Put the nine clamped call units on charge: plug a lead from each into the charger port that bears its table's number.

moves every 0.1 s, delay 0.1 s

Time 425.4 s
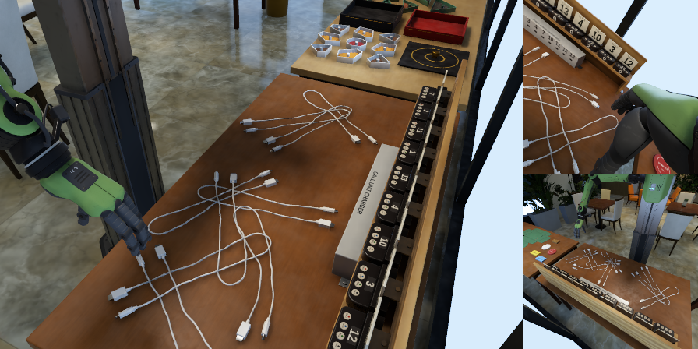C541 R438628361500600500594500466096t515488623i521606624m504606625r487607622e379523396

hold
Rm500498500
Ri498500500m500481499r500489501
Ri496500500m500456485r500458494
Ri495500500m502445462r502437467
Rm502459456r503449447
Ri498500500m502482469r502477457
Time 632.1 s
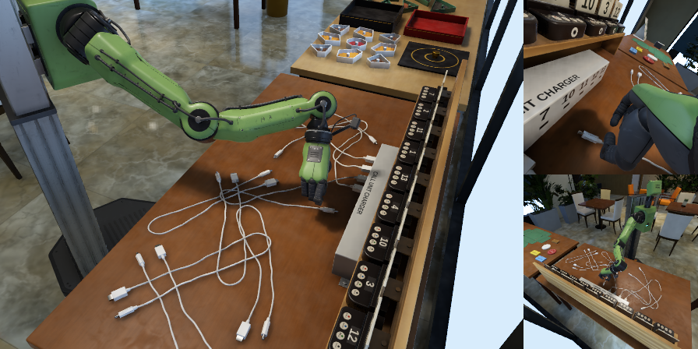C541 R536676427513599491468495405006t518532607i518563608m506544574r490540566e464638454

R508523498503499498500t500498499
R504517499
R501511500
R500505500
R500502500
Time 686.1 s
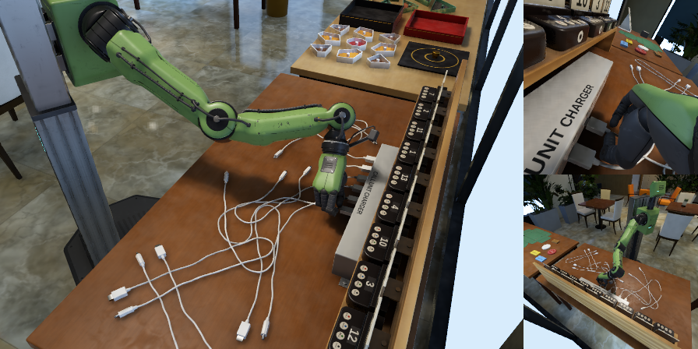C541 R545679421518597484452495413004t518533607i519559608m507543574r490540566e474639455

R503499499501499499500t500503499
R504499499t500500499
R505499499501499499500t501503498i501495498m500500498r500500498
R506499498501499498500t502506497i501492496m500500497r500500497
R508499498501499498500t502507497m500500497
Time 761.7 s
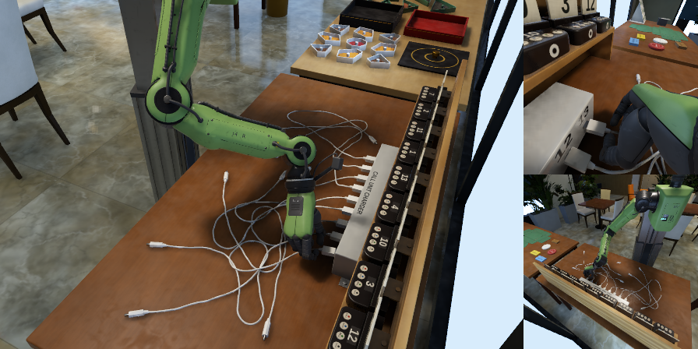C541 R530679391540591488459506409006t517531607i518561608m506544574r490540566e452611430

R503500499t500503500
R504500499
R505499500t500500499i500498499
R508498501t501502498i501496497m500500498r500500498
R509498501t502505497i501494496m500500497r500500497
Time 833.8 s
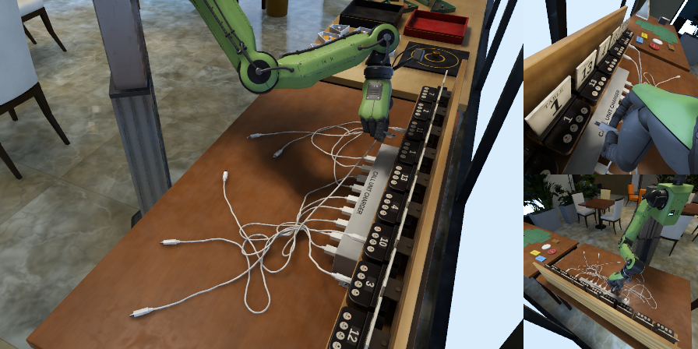C541 R572644449527596503458515411000t517535606i519555608m507545563r490542556e498611464

R499500500
hold
hold
hold
R489508505499498501500
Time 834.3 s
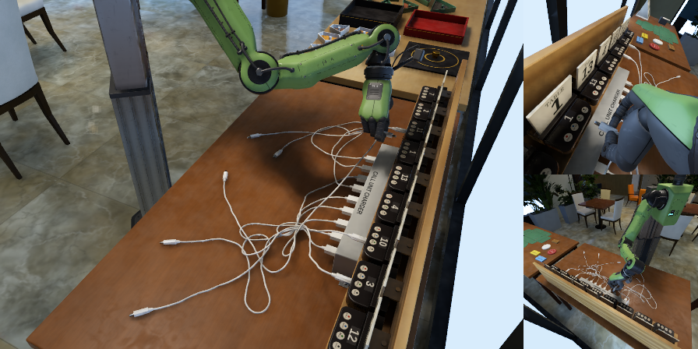C541 R572644449527596503458514410000t517535606i519555608m507545563r490542556e498611465

R480516509499497501500
R486522506500499501500
R502521499502501501500
R513517495502502501500
R515512494502501500500
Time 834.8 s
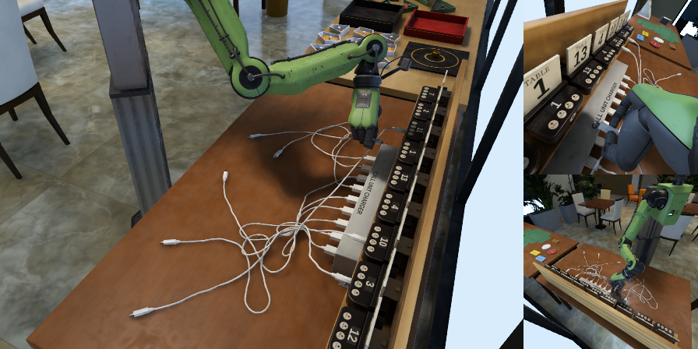C541 R568652451526597503459514410000t517535606i519555608m507545563r490542556e493614465

R509505496501500499500
R502501499
hold
Rt503517491i504483487r500501499
R501500500
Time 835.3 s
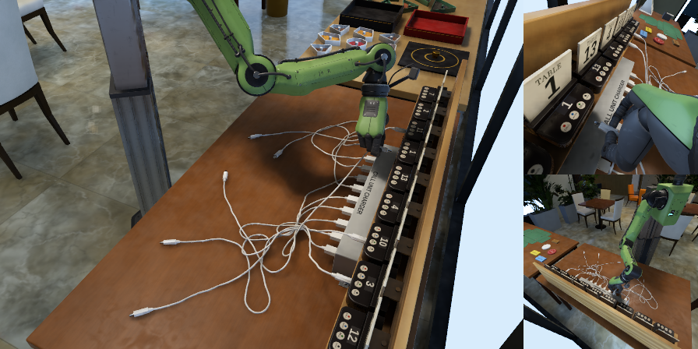C541 R572655449526596505459516410000t517535606i519555608m507545563r490542556e496614466

R505500499501501501500
R508499497
R509499497501501501500
R507499497
R505499498501500500500
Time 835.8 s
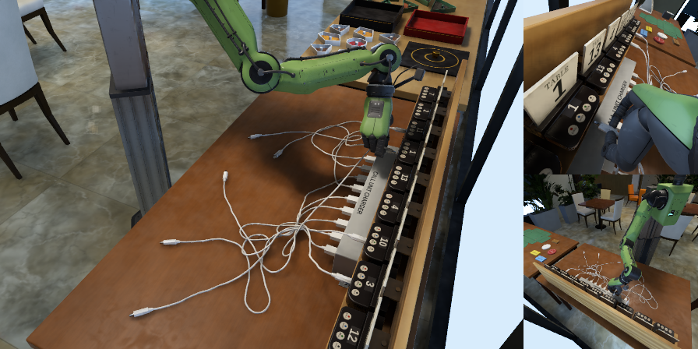C541 R574655448525597506457517411000t518535606i519555608m507545563r490543555e499612467

R504500498
R505500498
R505500498
R504499498500500499500
hold
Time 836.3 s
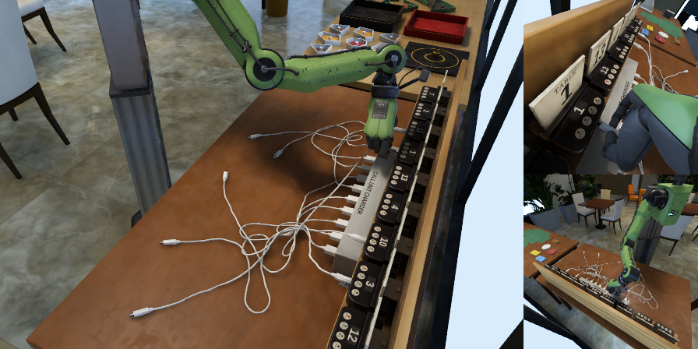C541 R576655448525597507457518411000t517535606i519555608m507545563r490543555e501611468

hold
hold
R504500499
R506500498
R507500498
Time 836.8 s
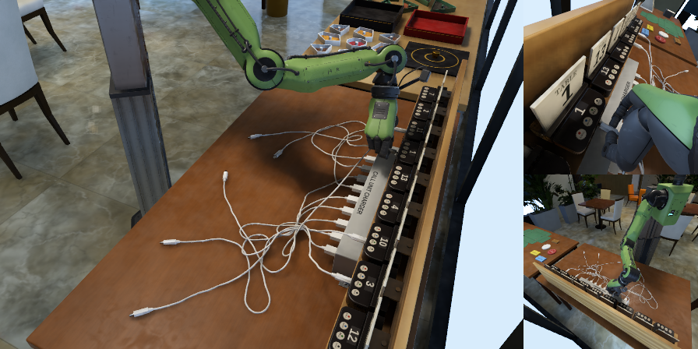C541 R577655448526596507457518411000t517535606i519555608m507545563r490543555e501611468

R508500498501500500500
R509500498
R510499498501499499500
hold
hold
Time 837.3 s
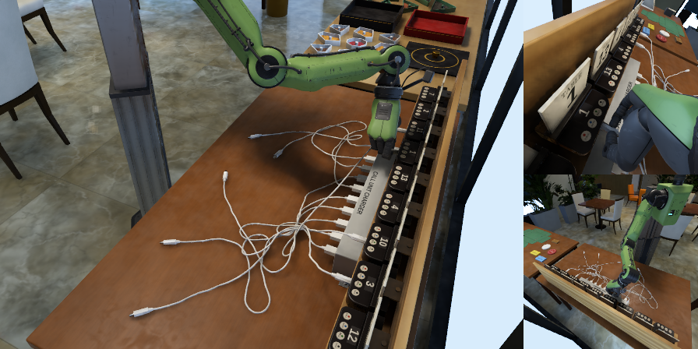C541 R578655447526596508457519412000t516536605i519556608m507545563r490543555e503610468

hold
hold
R504500500t502508497i502490494
R503500500t500499500i500499500
R503500500500500500500t500498500i500501500
Rt500496501i500502500
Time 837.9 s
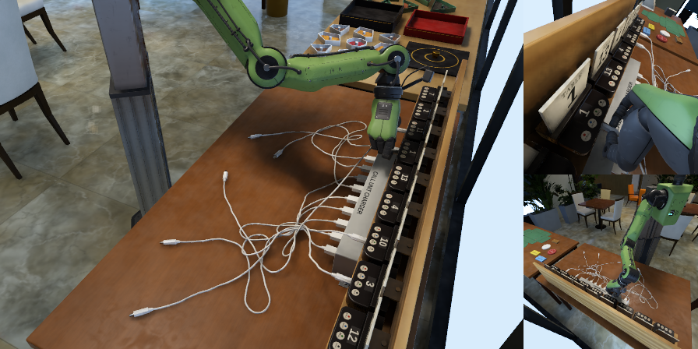C541 R578655447526596508457519412001t516535606i518557608m507545563r490543555e503610468

R501499501t500496500i500503499
R499496502
R497489502499500501500t500499499i500502499
R494483503499499501500
R489480506497496500500t500501500m500500501r500500501
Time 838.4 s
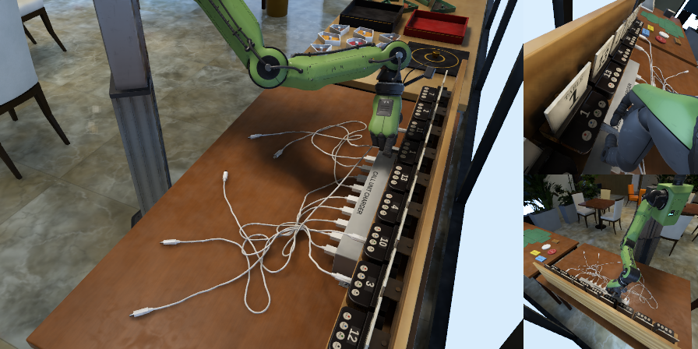C541 R578652448526596507457518412007t516531605i518562608m507545563r490543555e503610468

R484481510496493499500t501500501i500501500m500499505r500498505
R482486513496489497500m500499506r500499505
R483491515495485495500m500500506r500499505
R484494516495483495500m499500506r500499505
R486494515496483494500m499500505r500499505
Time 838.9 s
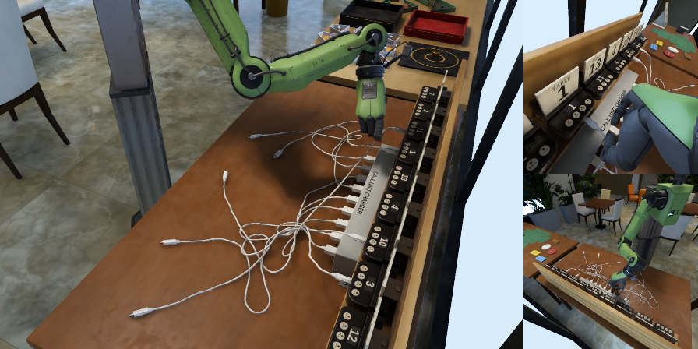C541 R570645453530595505475513404007t517531606i518563608m507544569r490542561e493614463

R488493514496483494500r500499504
R489493514496482493500m500500502r500499502
R490493514496482493500
R490493513496483494500
R491492512496483494500
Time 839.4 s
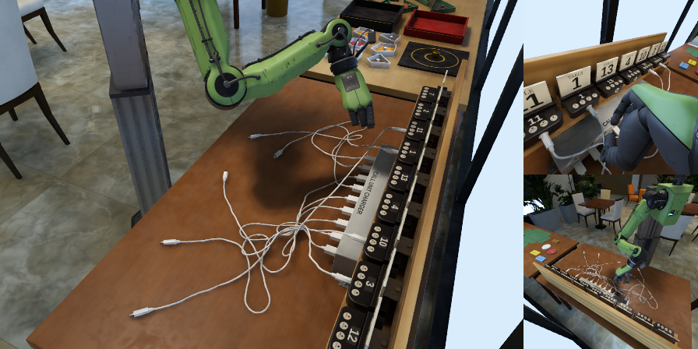C541 R564641461539592508508505400007t517531606i518563608m506543574r490540566e478616456

R492492513496483494500
R493492513495482494500
R493492513495482495500
R493493513495482495500
R493493513496482495500
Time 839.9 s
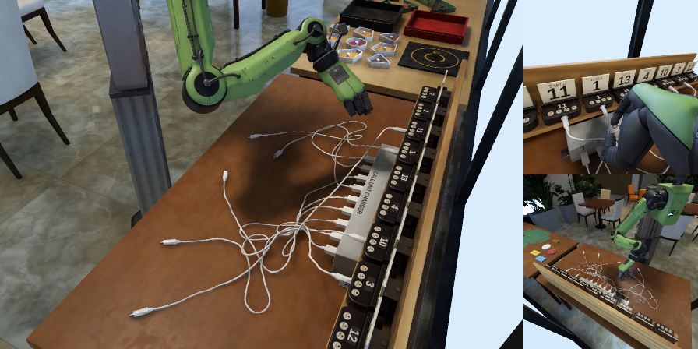C541 R560636467544589513539494408007t517531606i518563608m506543574r490540566e468612447

R493493514496482496500
R493493515495482496500
R493493515495482497500
R493493515495482497500
R494494515495482497500
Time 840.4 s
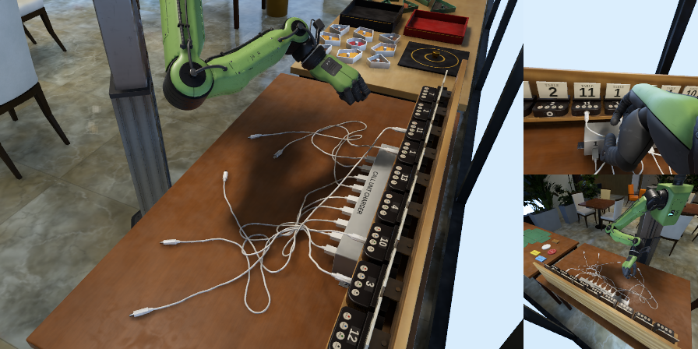C541 R557632474545587519563484424007t517531606i518563608m506543574r490540566e461603437

R494494514495482498500
R494494515495482498500
R494494516494482498500
R494495516494482499500
R494495516494482499500
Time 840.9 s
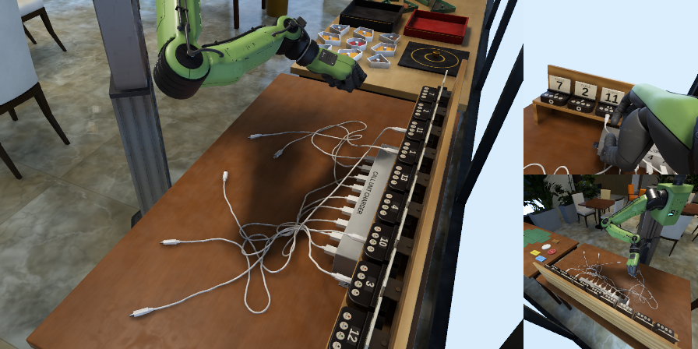C541 R554629482542587525583474450007t517531606i518563608m506543574r490540566e460591429

R494495516495482499500
R494494516495482499500
R494494516494482499500
R493495516494482499500
R493495516494482500500
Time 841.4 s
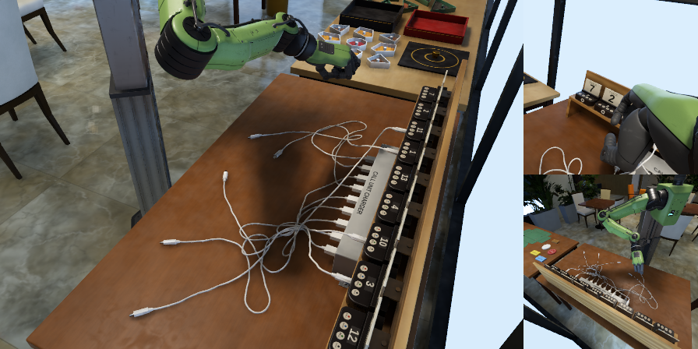C541 R551626490535589528593469482007t517531606i518563608m506543574r490540566e465577423

R493495516495482500500
R494495516495482500500
R494495516495482499500
R493495516494481499500
R492495515494481500500
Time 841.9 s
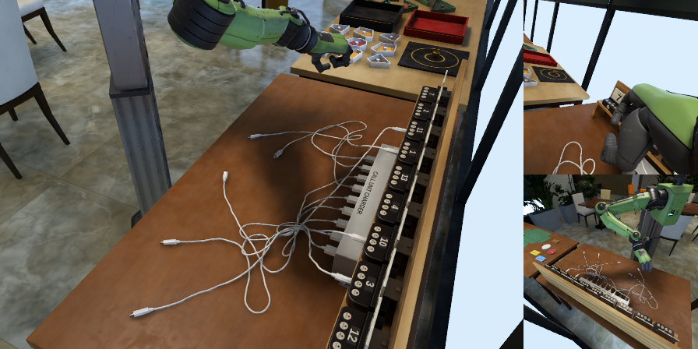C541 R547624498527592529593468517007t517531606i518563608m506543574r490540566e473563421

R492494515495482500500
R492494515495482500500
R491495514495482501500
R491495514495482501500
R490494514495482500500
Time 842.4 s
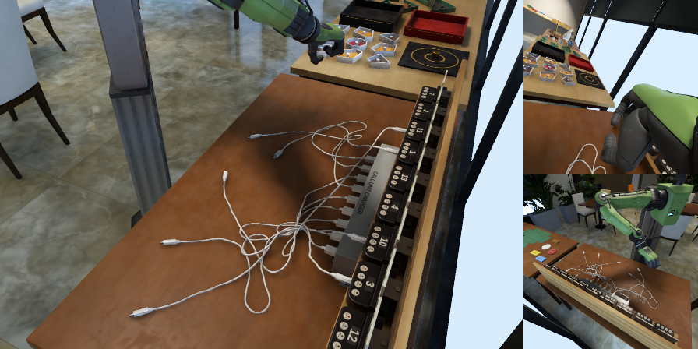C541 R541621507516595526580472552007t517531606i518563608m506543574r490540566e484547423

R490493513495481500500
R489493512496481501500
R489493511496482502500
R488493511496482502500
R487492510496482502500
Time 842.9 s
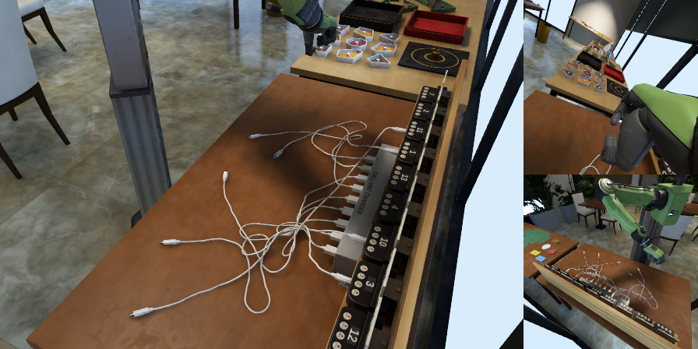C541 R535618513507597522559478578007t517531606i518563608m506543574r490540566e494532430

R486491509496481502500
R486491508495481502500
R485490507495482502500
R484489507495482503500
R483489506495482503500
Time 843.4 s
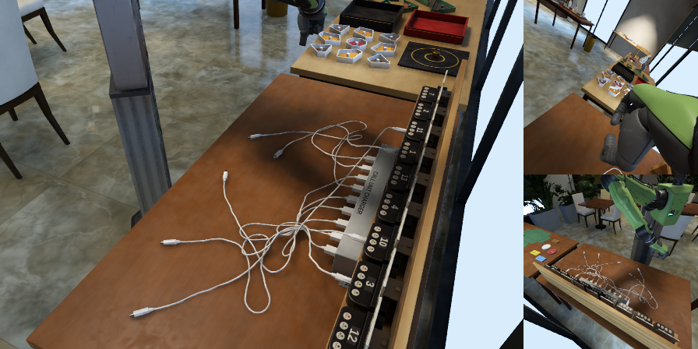C541 R528613517497599514530487595007t517531606i518563608m506543574r490540566e502518440

R482488504495482503500
R481488503495482503500
R480487502494482504500
R479486501494483504500
R480486500494484504500
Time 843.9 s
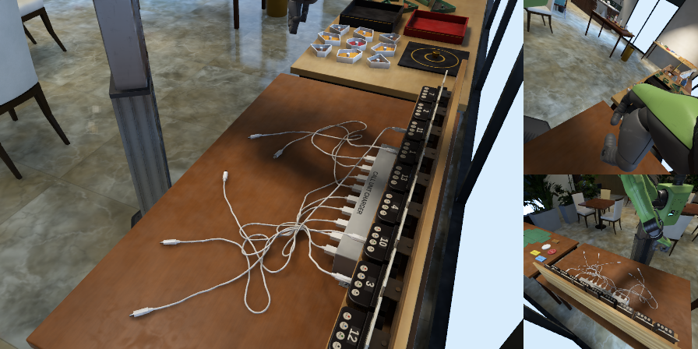C541 R517606518488599502498498600007t517531606i518563608m506543574r490540566e506504453

R487491499496490503500
hold
R499500499
R500501499500500500500
B499500499
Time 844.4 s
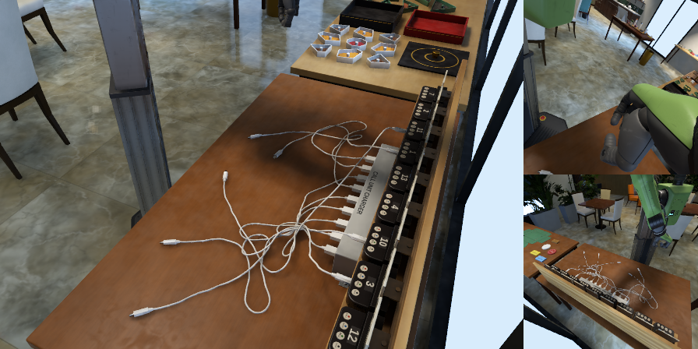C541 R513603518485599496486502599007t517531606i518563608m506543574r490540566e506497460

B493500489
B483500474
B476501463
B477501465
B486500480
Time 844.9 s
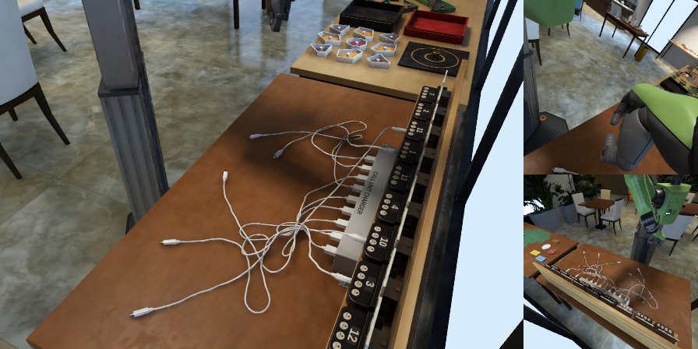C541 R504604509485599497494502600007t517531606i518563608m506543574r490540566e494497454

hold
hold
hold
hold
R495498498
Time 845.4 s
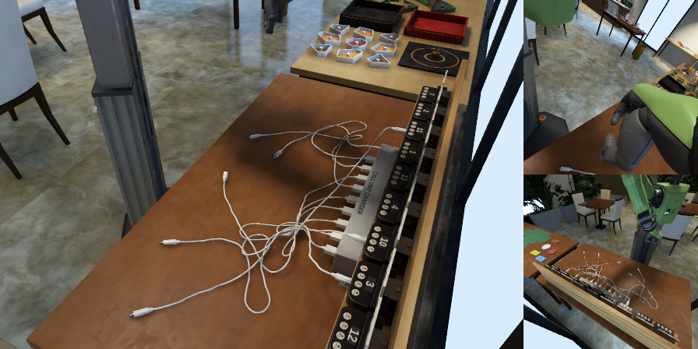C541 R502604508485599497496503600007t517531606i518563608m506543574r490540566e488497451

hold
hold
hold
hold
hold
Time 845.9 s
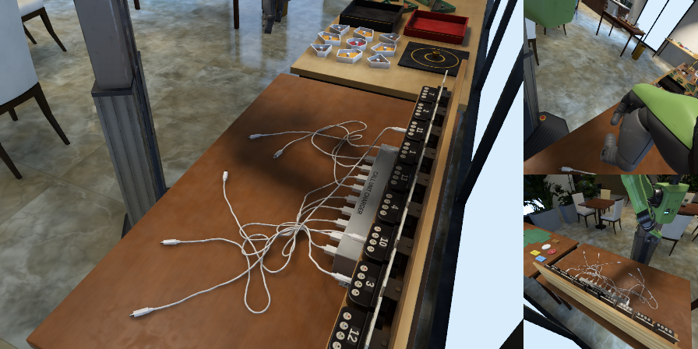C541 R501604508485599497496502600007t517531606i518563608m506543574r490540566e488497451

hold
R500503500e500503500
R501508501e500508500
R501513501e500513500
R500517500e499517500
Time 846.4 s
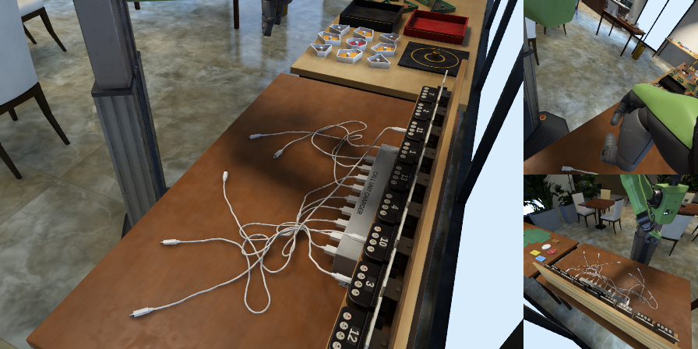C541 R501606507485599497496502600007t517531606i518563608m506543574r490540566e488498451

R499521500e500521500
R500525500e502524499
R500529501e504527499
R500527501e503526499
R500524501e500524500
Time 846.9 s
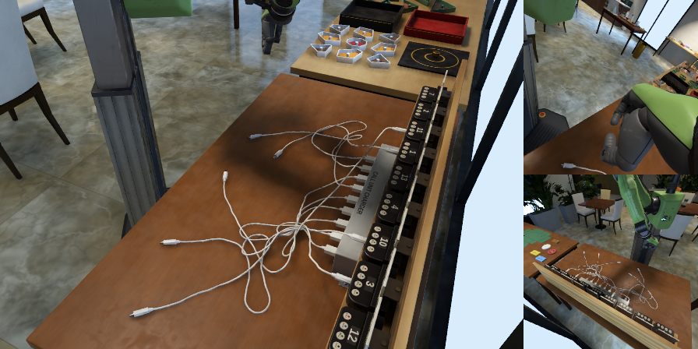C541 R501619507485599497496502600007t517531606i518563608m506543574r490540566e489510451

R500523501e500523500
R500523501e500523500
R500523501e500523500
R501523501e500523500
R501523501e500523500
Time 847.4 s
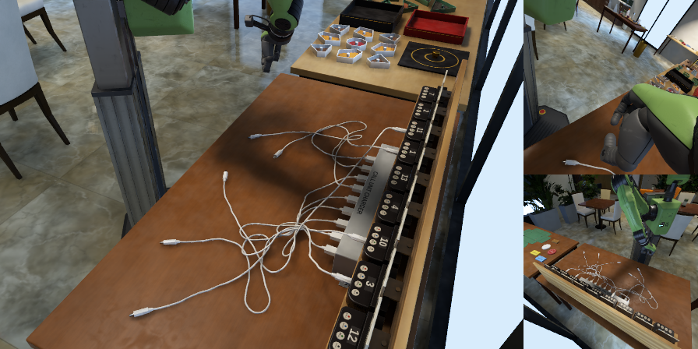C541 R501631507485599497496502600007t517531606i518563608m506543574r490540566e489523451

R500523501e500523500
R500525501e501524500
R500525501e501524500
R501523501e500523500
R501523501e500523500
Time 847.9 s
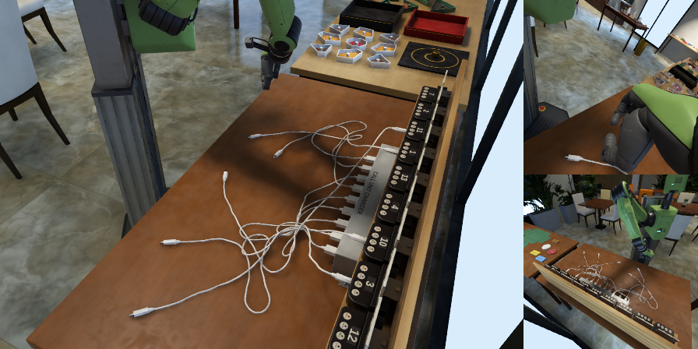C541 R501644507485599497496502600007t517531606i518563608m506543574r490540566e489535451

R500523501e500523500
R500524501e501524500
R500523501e500523500
R500524501e500523500
R500523501e500523500
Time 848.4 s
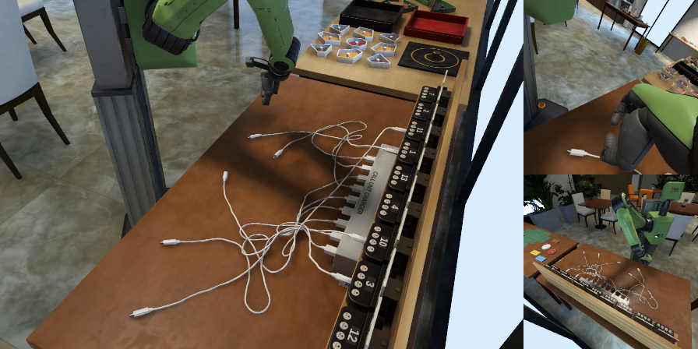C541 R501655507485599497496502600007t517531606i518563608m506543574r490540566e489548451

R500522501e499522500
R501518501e497520501
R500514501e497516501
R500509500e498510501
R500505500
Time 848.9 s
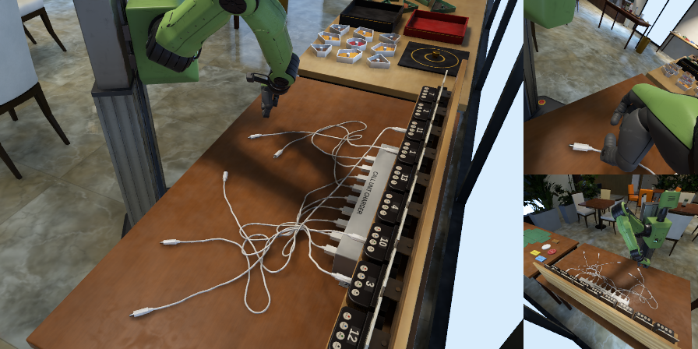C541 R501665507485599497496502600007t517531606i518563608m506543574r490540566e488558451

hold
hold
hold
R498509499500503502500
R497518498501506504500
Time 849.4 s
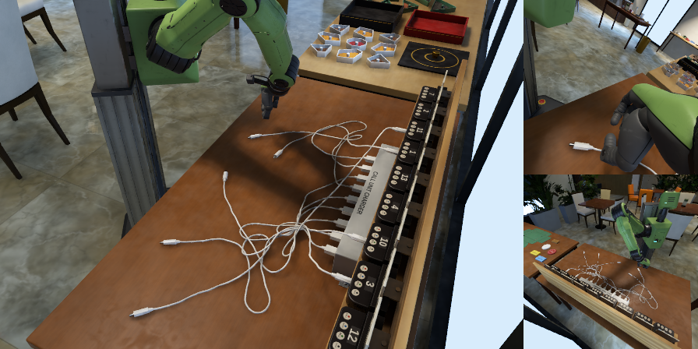C541 R501666507485599497496502600007t517531606i518563608m506543574r490540566e488559451

R498520498501506503500
R499516498501504500500
R499509500
hold
hold
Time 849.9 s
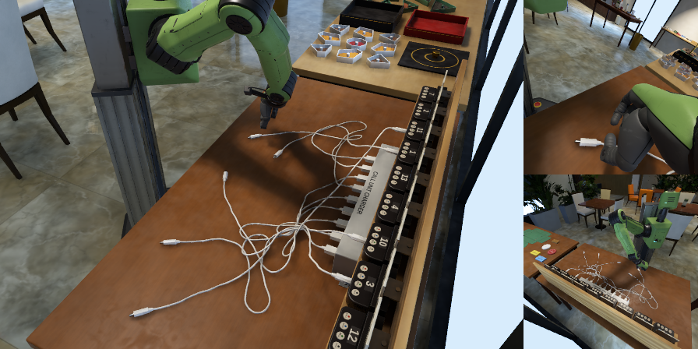C541 R500674507482598500504501600007t517531606i518563608m506543574r490540566e492567447

hold
R494511498499495500500t500496500i499503500
R487521496499491500500
R488525495500494499500
R493521496501498497500
R496516497501501496500
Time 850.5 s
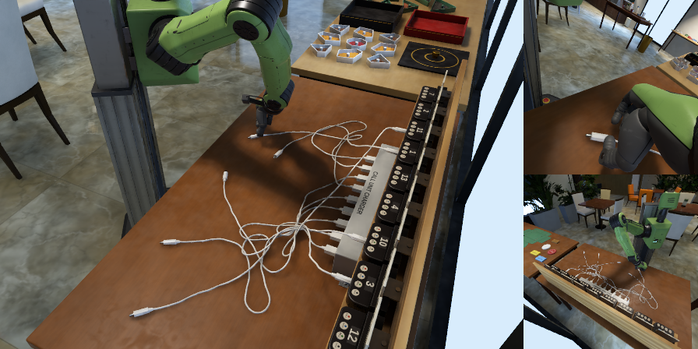C541 R497680506482598498496502600011t517528606i517565608m506543574r490540566e496571448

R498511499500502497500
R500506500500501498500
hold
hold
hold
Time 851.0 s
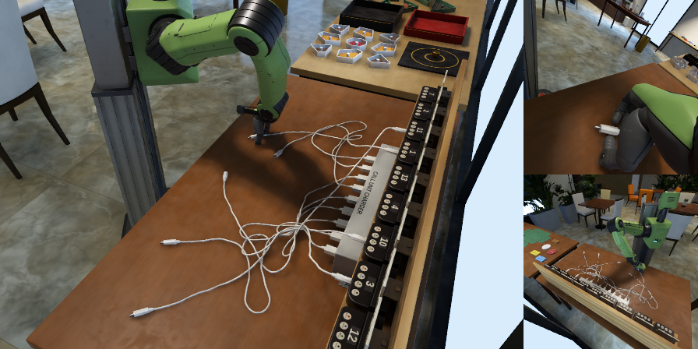C541 R496686505487599499497501600012t517528606i517566607m506543574r490540566e496577445

Rt500504500i500496500
hold
Rt501504500i501495500
Rt501503500i501495500
Ri500495500
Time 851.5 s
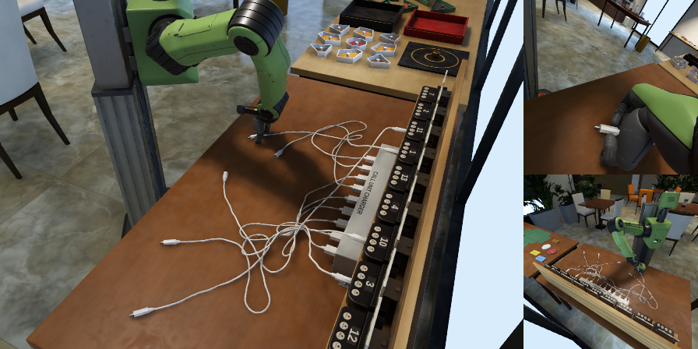C541 R496686505487599499497501600006t517531606i518562608m506543574r490540566e496577445

Rt500502500i500495500
Rt500502500i501495500
Rt500505497i501495497m500500499r500500499
Rt501512493i502489493m500500497r500500497
Rt502517490i503485489
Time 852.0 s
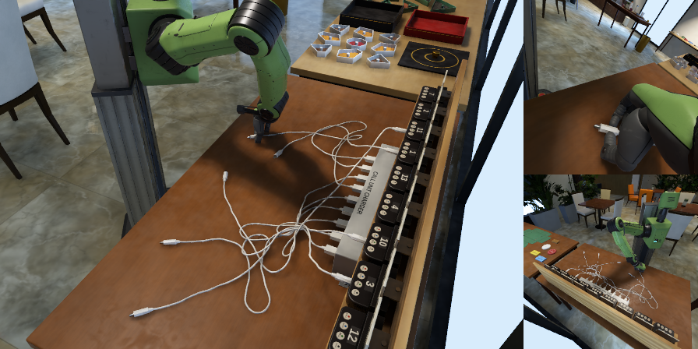C541 R496686505487599499497501600001t518534606i519557607m506543574r490540565e496576445

Rm500500497r500500497
R500500500t502517491i503484490m500500497r500500497
Rt502517491m500500497
Ri503483490m500500497r500500497
Rm500500497r500501497
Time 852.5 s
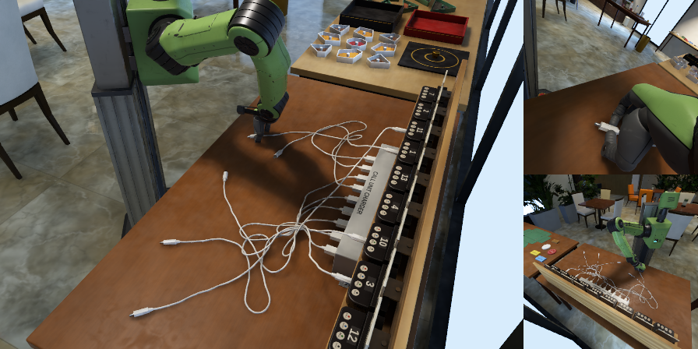C541 R496686505487599499497501600000t518536605i520556607m506543569r490540561e496577445

hold
Rt502517490m500500497r500501498
hold
Rm500501498r500501498
R500499500
R500492502500498502500
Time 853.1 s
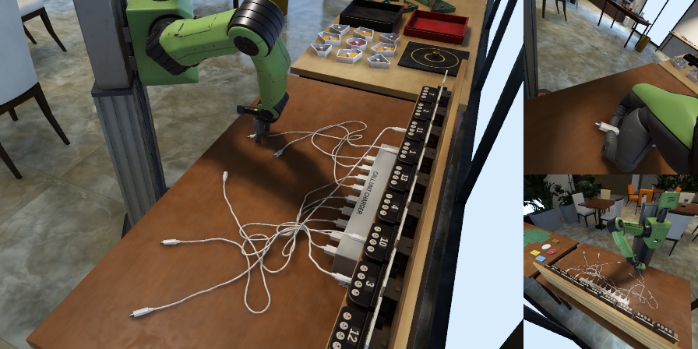C541 R496686505487599499497501600000t518536606i519556607m506544564r490541557e496577445

R501483503499496503500m500501499r500501499
R501474504498491502500
R499469505497487500500
R499466505497486496500
R500467505498489494500
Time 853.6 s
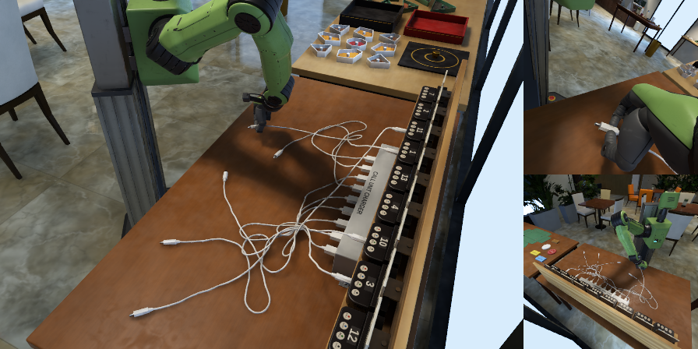C541 R496678506485599496488502599000t518536606i519556607m506545563r490543555e495566452

R500478503499493496500
hold
hold
R501501500
hold
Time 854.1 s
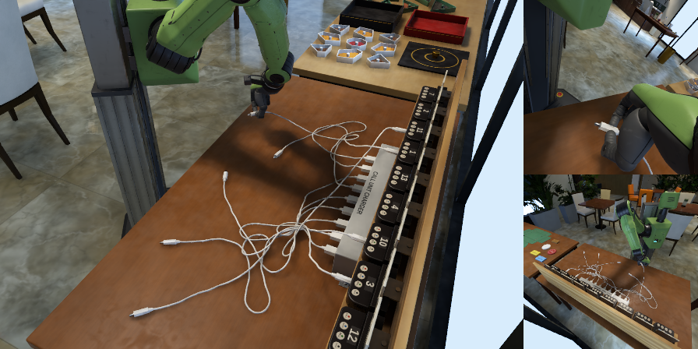C541 R496667507492599491475506596000t518536606i519556607m506545563r490543555e490556457

hold
hold
hold
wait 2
R500498501
R500494501e500495499
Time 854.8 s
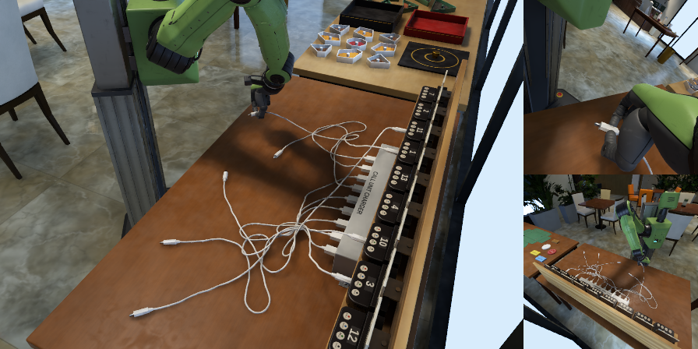C541 R496667507491599491475506597000t518536606i519556607m506545563r490543555e490556457

R500488500e500489499
R500483500e501483499
R500478500e499479499
R500474500e497476500
R500475500e497476499
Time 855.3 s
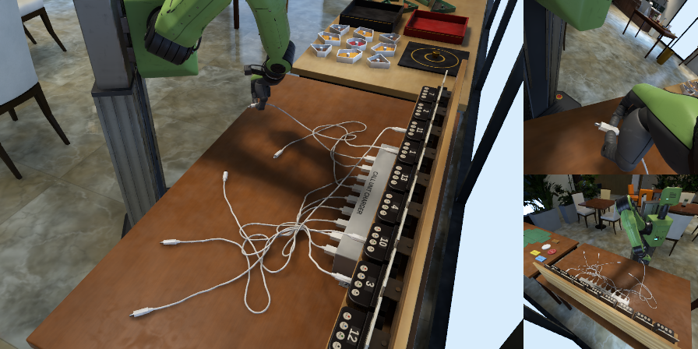C541 R496659507491599491475506597000t518536606i519556607m506545563r490543555e489549457

R499477500e499478499
R499477500e499478499
R500477500e499478499
R500479500e500480499
R500480500e500480499
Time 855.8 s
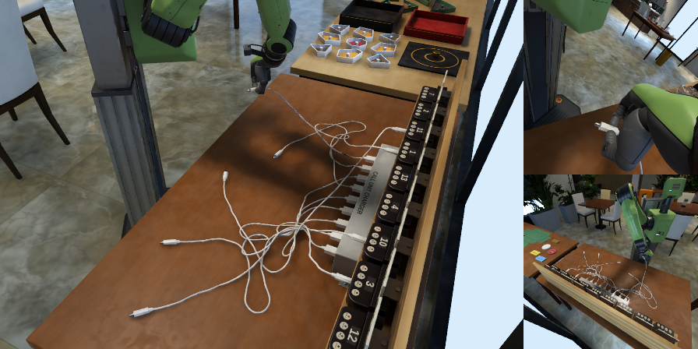C541 R496646507491599491475506597000t518536606i519556607m506545563r490543555e488537457

R500481500e501481499
R500480500e500480499
R500480500e501481499
R500479500e500479499
R500478500e500479499
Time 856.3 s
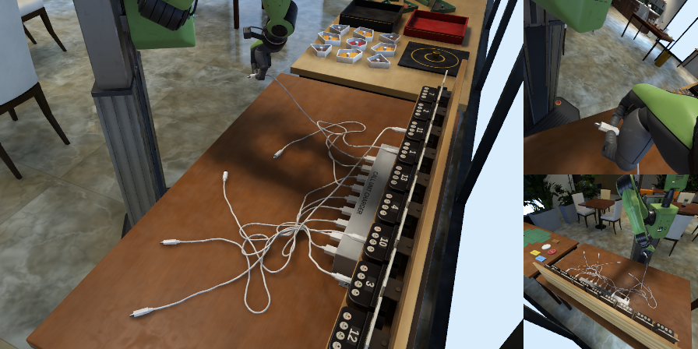C541 R496636507491599491475506597000t518536606i519556607m506545563r490543555e488526457

R500478500e500479499
R499478500e500479499
R499479500e501479499
R500482500e503481499
R500488500e504487498
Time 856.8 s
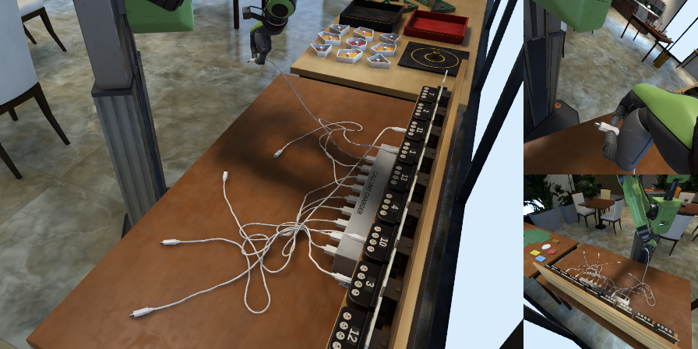C541 R496624507491599491475506597000t518536606i519556608m506545563r490543555e489515457

R500494500e503493498
hold
hold
R512506501503505495500
R524513500505511491500
